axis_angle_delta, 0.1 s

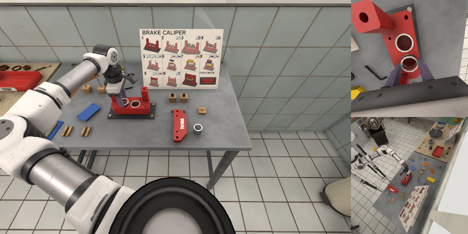R 761 213 88, 0 0 -100, -100 6 0, 44. Base. Head -3 52. Camera 245 -4 604, 62 -3 -79, -5 -100 0

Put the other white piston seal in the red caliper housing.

position: 0.0 -0.1 -0.6; rotation: -1.00 0.05 0.00 3.5; gripper: 3.9
